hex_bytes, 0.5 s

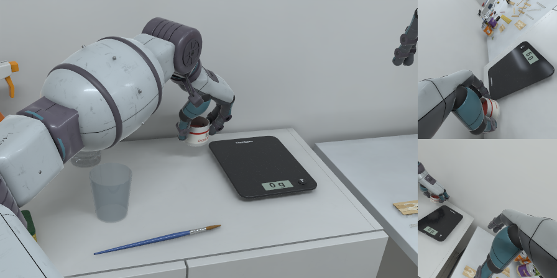R 408 305 848, 0 100 0, -29 0 96, 119, tips 21 -14 152, 30 130 154, 6 130 155. L 15 502 947, -21 94 27, -80 0 -60, 48, tips 22 -21 154, 30 -89 155, 6 -90 155. Camera 579, 3 48 87, 100 -7 0

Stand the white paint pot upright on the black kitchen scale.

7FE7FF800800800801000800800800800800800800800800B1A43B6F1800800801B837EC7FA7F4800800800800800800
